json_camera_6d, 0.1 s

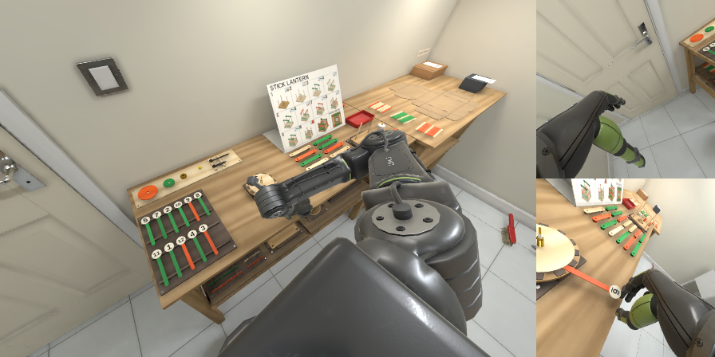R 84 119 671, 5 64 76, 76 -52 39, 18, tips 15 30 124, 24 63 125, 6 63 125, -10 40 66, -22 39 60. L -570 304 77, 0 67 74, 66 56 -51, 96, tips 15 12 123, 21 -106 124, 4 -106 125, -13 -107 122, -28 -104 102. Base. Head -41 48. Camera 606, 0 -67 -74
{"right": {"position": [0.084, 0.119, 0.671], "rotation": [-0.649, -0.561, 0.514, 0.759, -0.520, 0.392], "gripper": 0.018, "thumb": [0.015, 0.030, 0.124], "index": [0.024, 0.063, 0.125], "middle": [0.006, 0.063, 0.125], "ring": [-0.010, 0.040, 0.066], "little": [-0.022, 0.039, 0.060]}, "left": {"position": [-0.570, 0.304, 0.077], "rotation": [0.754, -0.488, 0.439, 0.656, 0.560, -0.506], "gripper": 0.096, "thumb": [0.015, 0.012, 0.123], "index": [0.021, -0.106, 0.124], "middle": [0.004, -0.106, 0.125], "ring": [-0.013, -0.107, 0.122], "little": [-0.028, -0.104, 0.102]}, "base": [0.000, 0.000, 0.000], "head": [-0.717, 0.837]}

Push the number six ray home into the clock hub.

{"right": {"position": [0.074, 0.124, 0.668], "rotation": [-0.622, -0.577, 0.528, 0.781, -0.501, 0.373], "gripper": 0.018, "thumb": [0.015, 0.031, 0.124], "index": [0.024, 0.064, 0.126], "middle": [0.006, 0.063, 0.125], "ring": [-0.010, 0.040, 0.066], "little": [-0.021, 0.039, 0.060]}, "left": {"position": [-0.571, 0.304, 0.077], "rotation": [0.754, -0.488, 0.439, 0.656, 0.559, -0.507], "gripper": 0.096, "thumb": [0.015, 0.012, 0.123], "index": [0.021, -0.106, 0.124], "middle": [0.004, -0.106, 0.125], "ring": [-0.013, -0.107, 0.122], "little": [-0.028, -0.104, 0.102]}, "base": [0.000, 0.000, 0.000], "head": [-0.716, 0.837]}
